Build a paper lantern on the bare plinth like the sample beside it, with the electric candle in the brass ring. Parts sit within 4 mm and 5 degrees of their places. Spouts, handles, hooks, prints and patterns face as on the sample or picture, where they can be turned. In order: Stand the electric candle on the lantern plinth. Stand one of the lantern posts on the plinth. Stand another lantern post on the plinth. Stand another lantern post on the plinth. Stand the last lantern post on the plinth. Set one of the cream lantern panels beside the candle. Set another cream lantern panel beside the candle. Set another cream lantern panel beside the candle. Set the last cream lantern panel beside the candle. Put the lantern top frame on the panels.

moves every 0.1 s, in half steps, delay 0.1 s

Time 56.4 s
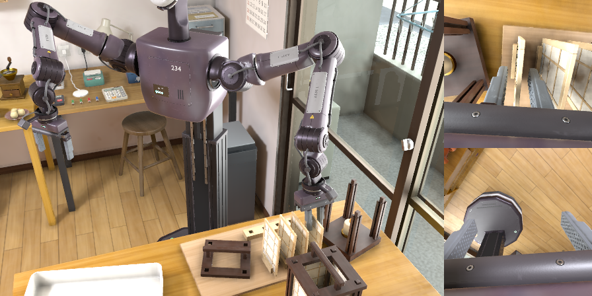C532 R358702564500600500410500543110e343610634 L566738512509598485406504465026e574618577

L499498502
hold
hold
hold
hold
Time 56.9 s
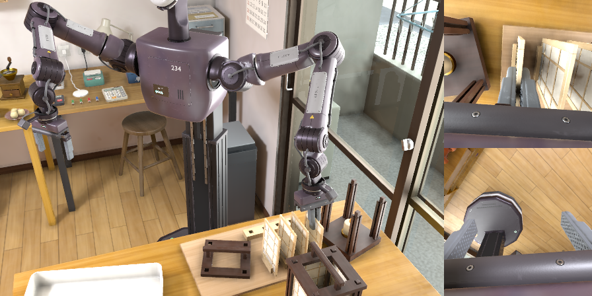C532 R358702564500600500410500543110e343610633 L566738512509598485406503465004e574618577

hold
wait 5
L500472504
L500444504
L498422503
L500410504500498500500
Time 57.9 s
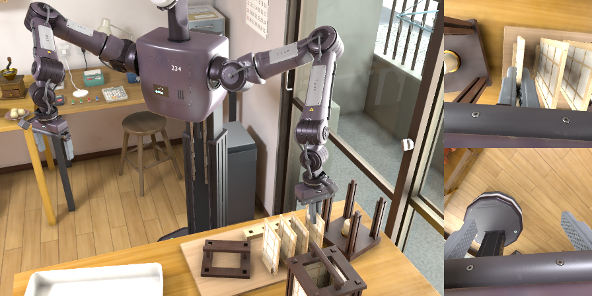C532 R358702564500600500410500543110e343610634 L566727512509598485406503465004e572613582

L503398506499494502500e487464543
L510392508501492503500e485466547
L520392513502490501500
L529396518500490500500e487476548
L543404526499490502500e504502555
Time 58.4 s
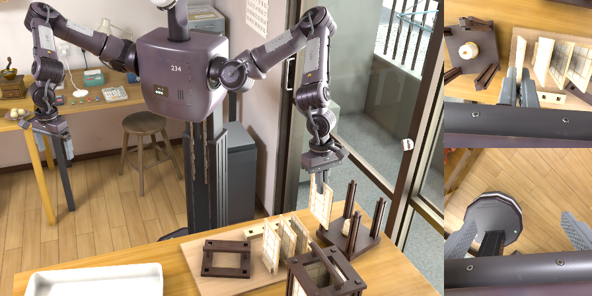C532 R358702564500600500410500543110e343610633 L570699515510598485409503458004e568603596

L558418535499490502500e507510550
L577438543499488502500e495498543
L587458549500490500500e487490536
L592476553500492500500e497504530
L593492554500490500500e508518527
